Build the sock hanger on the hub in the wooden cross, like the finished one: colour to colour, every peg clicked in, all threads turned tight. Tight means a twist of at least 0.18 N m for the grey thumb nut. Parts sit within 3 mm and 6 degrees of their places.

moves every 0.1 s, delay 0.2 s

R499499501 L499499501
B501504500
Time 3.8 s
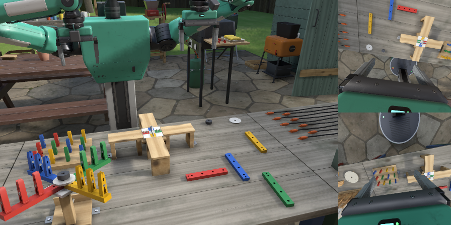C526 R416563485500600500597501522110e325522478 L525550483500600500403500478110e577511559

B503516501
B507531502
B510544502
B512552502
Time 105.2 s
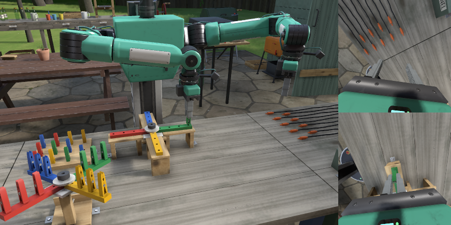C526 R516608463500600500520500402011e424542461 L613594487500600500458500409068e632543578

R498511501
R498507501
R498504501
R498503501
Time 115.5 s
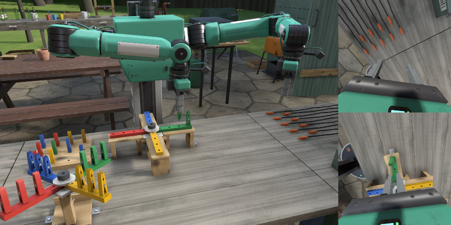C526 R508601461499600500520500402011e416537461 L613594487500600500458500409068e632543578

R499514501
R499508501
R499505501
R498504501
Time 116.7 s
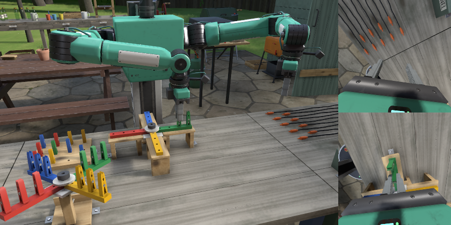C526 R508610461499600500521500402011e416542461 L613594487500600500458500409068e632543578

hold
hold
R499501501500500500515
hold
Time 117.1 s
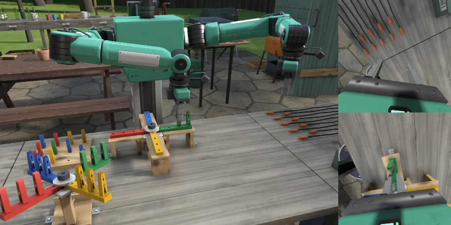C526 R508610461499600500521500402011e416542461 L613594487500600500458500409068e632543578

hold
hold
hold
hold
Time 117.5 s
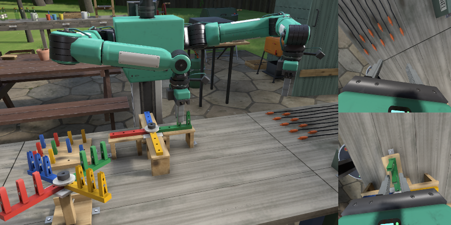C526 R508610461499600500521500402026e416542460 L613594487500600500458500409068e632543578

hold
R498485500e501490502
R496472500500501500500
R487473499500506500500
R475483498500512500503
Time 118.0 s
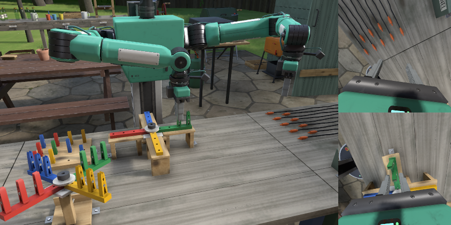C526 R507603461499600500519500402026e415538461 L613594487500600500458500409068e632543578

R460494496500517500500
R448501495500521500500
R444505495500522500500
R444507495500522501500
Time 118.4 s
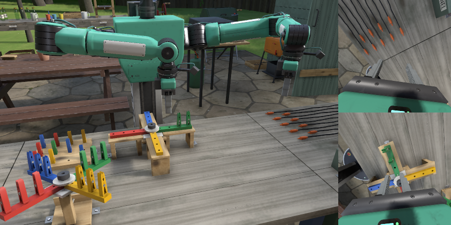C526 R488601459500600500492500400029e399536463 L613594487500600500458500409068e632543578

R445507494500523501500e453503513
R445507494500523501500e454502516
R444507495500522500500e453504520
R445508495500522500500e454507522
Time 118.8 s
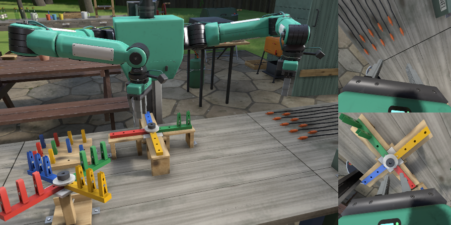C526 R468604456499600500462500407029e377537468 L613594487500600500458500409068e632543578

R445507494500523501500e455508524
R444507494500523501500e458508526
R445508494500522501500e460508528
R445507494500522501500
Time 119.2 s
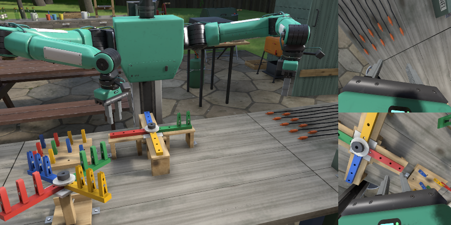C526 R444608452499600501433500426029e356540479 L613594487500600500458500409068e632543578

R445507495500522500500
R445507495499522500500
R445507494499522501500
R445507494500520501500
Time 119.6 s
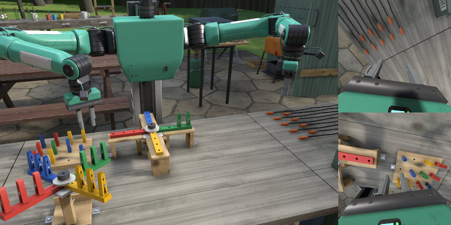C526 R420611449500600500412500452029e339545493 L613594487500600500458500409068e632543578

R448508495500516501500e479507529
R454509496500511501500
R469511497499506500500
R484513499
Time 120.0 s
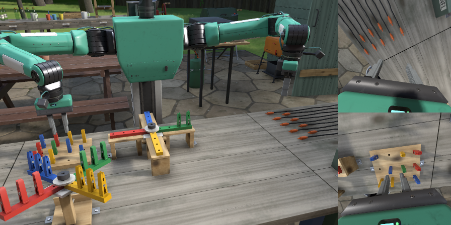C526 R397615446499600501403499475029e328550506 L613594487500600500458500409068e632543578

R494508500500500501500
R499502500
hold
hold
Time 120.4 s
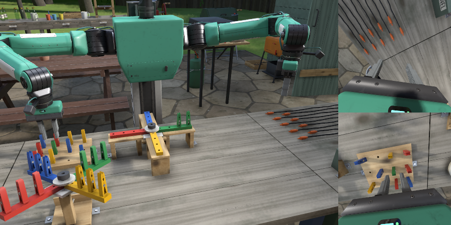C526 R393619445499600501403499477029e327551508 L613594486500600500458500409068e632543578

hold
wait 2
R501499501
hold
hold
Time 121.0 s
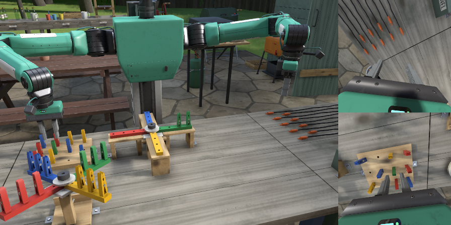C526 R393619445499600500403499477029e327551508 L613594487500600500458500409068e632543578

hold
R501509501
R501519501500501499495
R501520501
R500515501500500500500
